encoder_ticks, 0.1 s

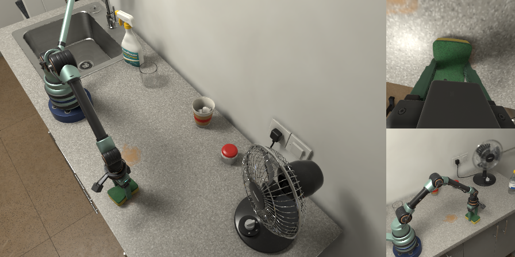R joints 48 51 82 49 -103, 325 -364 19, -1 2 -100, 82 -57 -2, 52. Camera 633 -862 1081, -7 60 -79, 99 14 1
2597,2628,2978,2601,872,52

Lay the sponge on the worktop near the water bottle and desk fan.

2588,2692,2856,2657,873,51
